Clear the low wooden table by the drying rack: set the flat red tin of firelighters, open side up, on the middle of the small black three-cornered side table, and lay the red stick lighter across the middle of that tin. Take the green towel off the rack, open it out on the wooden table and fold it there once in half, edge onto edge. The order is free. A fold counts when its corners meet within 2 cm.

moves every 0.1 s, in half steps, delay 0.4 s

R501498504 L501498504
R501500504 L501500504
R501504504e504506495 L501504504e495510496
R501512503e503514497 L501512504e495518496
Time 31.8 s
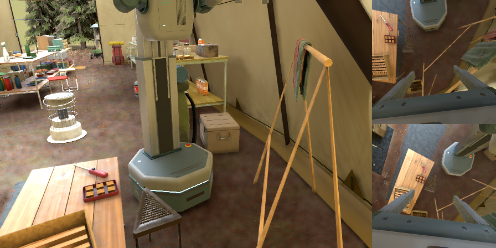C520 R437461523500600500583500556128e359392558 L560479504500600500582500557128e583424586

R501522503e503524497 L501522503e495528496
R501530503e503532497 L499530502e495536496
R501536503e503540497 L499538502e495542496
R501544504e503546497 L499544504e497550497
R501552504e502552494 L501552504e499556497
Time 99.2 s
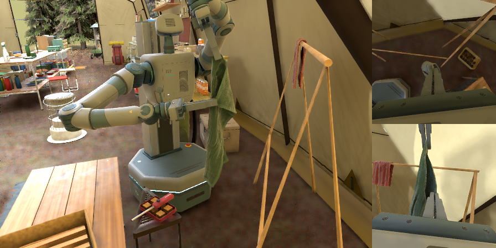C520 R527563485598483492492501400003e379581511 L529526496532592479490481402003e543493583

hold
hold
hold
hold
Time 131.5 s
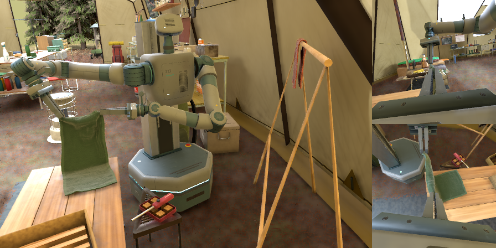C520 R349594542546589501502501400004e323547625 L390594558403495477477499597008e536620585

R538578405499488497500 L535578413507484481500e499512510
R538576403499488497500 L536576409509484482500
R538576403499488497500 L536576409509484482500
R538576403499488497500 L536574409507482481500
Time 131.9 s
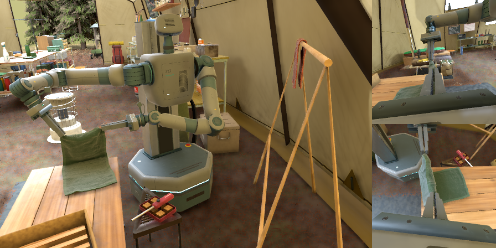C520 R351614532549587506509501400004e321557613 L391613550406508466466498594005e535627591

R538576403499488497500 L538574411507482479500e497478480
R538574405499488497500 L538574411507482479500e498464470
R536574404499488497500 L538574411509484482500e499446455
R532568414499490497500 L535568419505486485500e498446457
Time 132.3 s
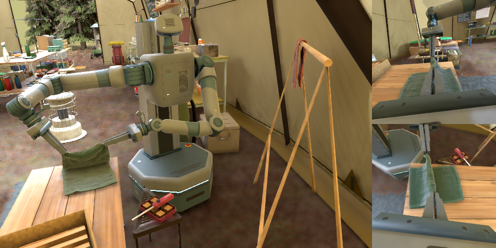C520 R358628515551586510517501401004e321561593 L397627534411520459457498590005e535628592

R528560425496492499500 L532560428504488489500e497448461
R522546442 L525544447503492492500e494460470
R517534457 L520534460e496466475
R511520474 L513520475e497478484
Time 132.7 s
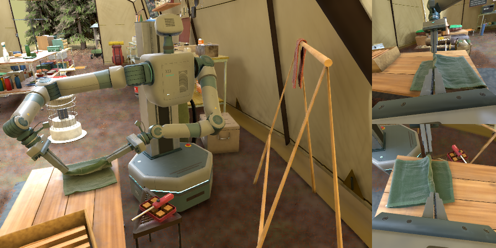C520 R364640499552584514524501403004e326563570 L403639520418531452449499586005e535622587

R507508487500500500500
hold
L501498503
hold
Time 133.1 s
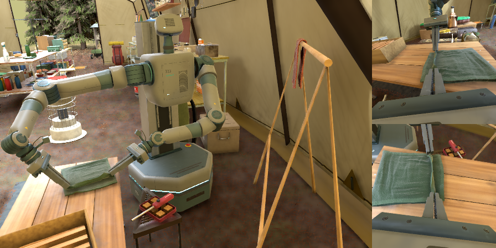C520 R369652486552584516528500404004e332562554 L408650507424538448443500582005e535615581

R501496503500498500536 L501498503500500500535
R501494503 L500496500
R501488503500500500540 L500490500500500500538e498498499
R503474503500500500512 L504474501e504500501
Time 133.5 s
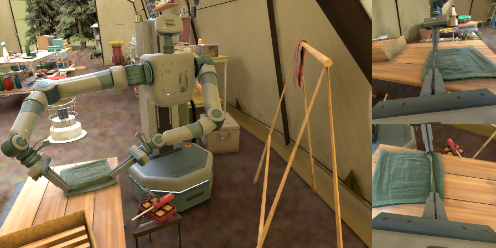C520 R370653484552584516528500404004e334562552 L409652505424538447443500582005e535613580

R508454507498500499532 L508454507498500499531e511504504
R517432523 L518432521e525514513
R523414544500500500537 L528416540500500500537e539516516
R527404561 L538406556e550510513
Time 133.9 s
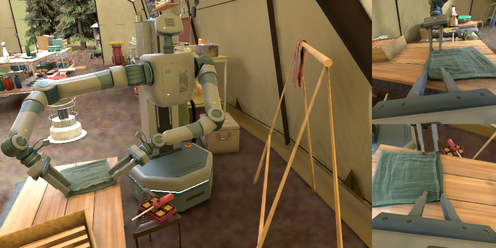C520 R370652484552584516528501404045e334562552 L409651505424538448443500582045e535613580

R531402568500500500522 L539404565500500500523e554498508
R529416563 L534416559
R523434550 L528434546
R514460532 L518458527
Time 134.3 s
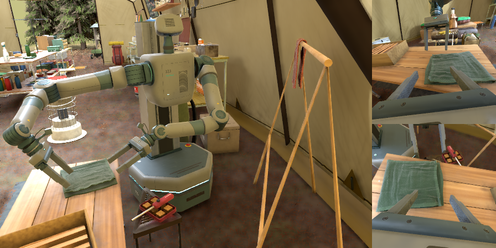C520 R373640488552584515528500404111e330563559 L413639509424538447443500582111e539615582

hold
hold
hold
hold
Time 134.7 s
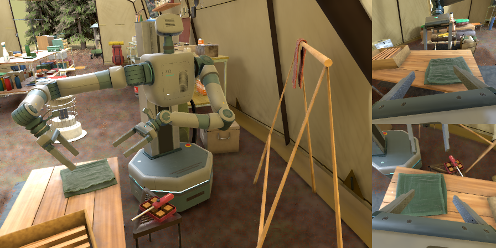C520 R378627498552584515528500404127e326563571 L419626519424538447443500582128e548615583

hold
R498512489500498500482 L495514490497502503481
R493530472501494498460 L488530473496504505460
R489550454501490498460 L481550457495506507466
R488560443501488498460 L477560445495508509462
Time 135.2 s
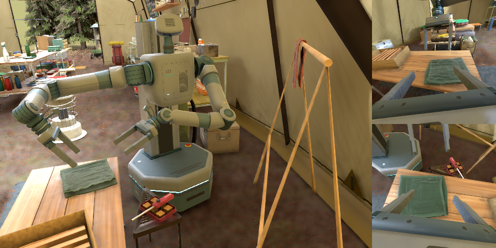C520 R378626500552584516528500404127e325563572 L419624520424538447443500582128e549614583

R486566438501488498467 L474568442494510511500
R486568438501488498474 L474568440494508511477
R485568442499490497500 L477568445495508509500
R488564449498492499500 L481564453495506507500
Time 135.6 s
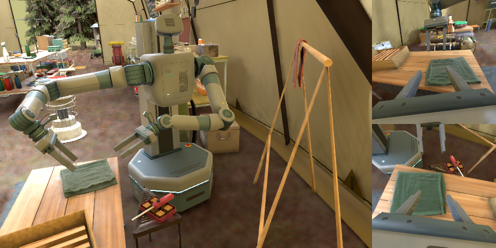C520 R377632494552583518532500405069e327563567 L417630514422535449445500584066e548615584

R490554467497494501500 L490554467496504505500
R495544483 L495542483
R497534497 L499534496
R499526502500500500487 L499526502500500500487
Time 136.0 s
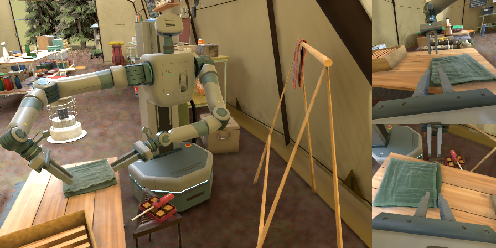C520 R374644483553582523539501408028e335560550 L412643504417528452450500587028e541612580

R500516506 L498518506
R496506511500500500485 L497508509500500500472
R495500515 L493500514
R495498515 L495498515
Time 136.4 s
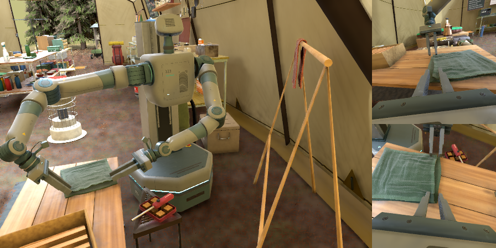C520 R373652480552582524541500409026e340559541 L411651501416526453451500587028e536609578

L496498511
hold
hold
hold
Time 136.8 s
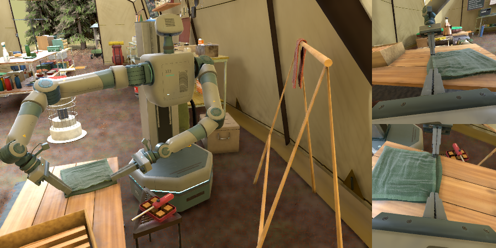C520 R373654481552582524541500409002e340559541 L410653502416526453451500587002e535611579

R497478509 L497478508
R495456515e481494525 L495456515
R491430526 L491430525
R488416534 L491416531498502499500
R486406540 L490408535500504500500
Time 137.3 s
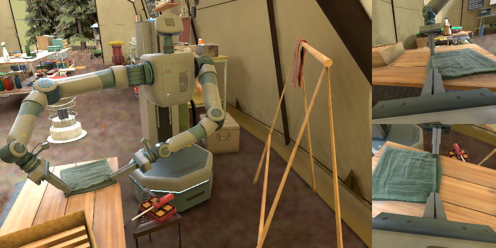C520 R372654482552582524541500409002e340559542 L410653503416526453451500587002e535612580

R485404542 L489404538500506500500
R485404543 L488402540500508500500
R485404543 L488404540e512470483
R487408542 L489408537497506501500
